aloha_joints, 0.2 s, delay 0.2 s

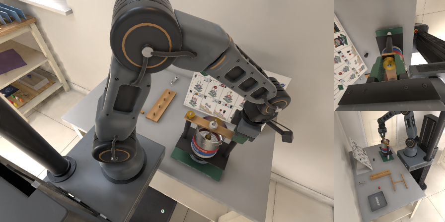R joints 55 11 115 0 54 33, 281 -321 257, 0 1 -100, -100 -3 0, 27. Torso joints 509. Base. Camera -100 -217 741, 57 25 -78, 45 -89 5
[0.968, 0.199, 2.001, 0.004, 0.947, 0.575, 0.29, 0.509, 0.000, 0.000, 0.000]

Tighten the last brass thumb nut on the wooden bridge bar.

[0.963, 0.198, 2.003, -0.005, 0.940, 1.521, 0.00, 0.509, 0.000, 0.000, 0.000]
